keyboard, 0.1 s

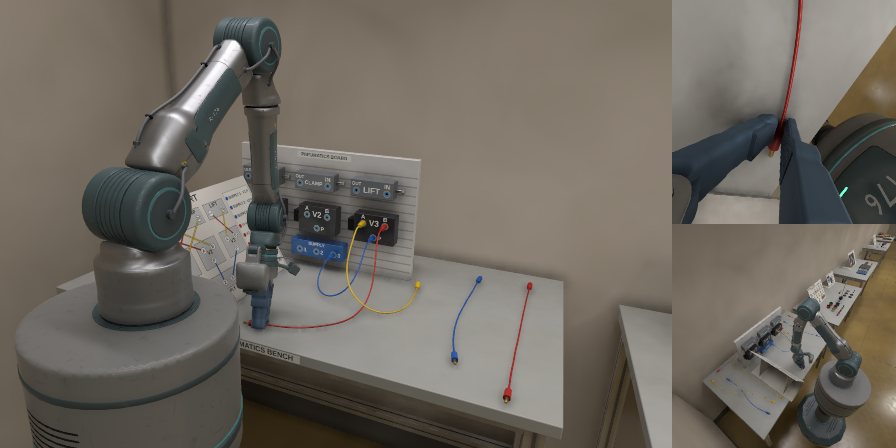R -162 582 1024, -4 95 -32, -11 -33 -94, 10. Base. Camera 593, 1 31 95, 100 -3 0

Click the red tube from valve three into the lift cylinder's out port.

> x3
